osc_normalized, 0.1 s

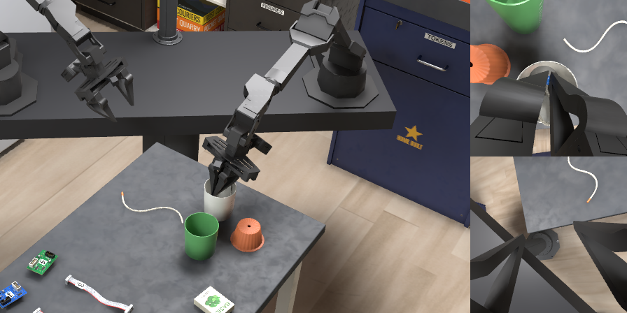R 306 -151 160, 23 45 -86, 78 -62 -11, 66. L 511 59 76, 19 -30 -93, -83 -56 2, 3. Camera 1806 -175 1309, -74 15 -65, 14 99 8

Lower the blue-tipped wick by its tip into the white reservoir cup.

[0.000, 0.000, 0.000, 0.000, 0.000, 0.000, -1.00, 0.003, -0.002, -0.024, 0.000, 0.000, 0.000, 1.00]
